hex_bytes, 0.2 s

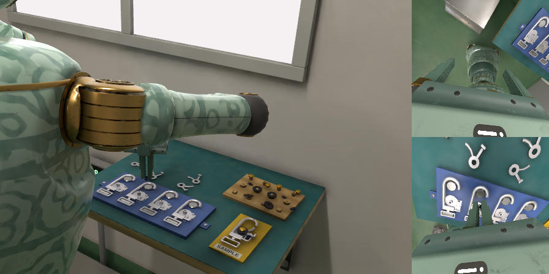R -128 563 950, 1 100 0, 100 -1 -2, 7. L -416 430 900, 0 100 0, 98 0 -20, 110. Camera 629, 2 42 91, 100 -6 0

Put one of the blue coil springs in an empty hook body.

7B3640836811802B65F01800800800800800800000
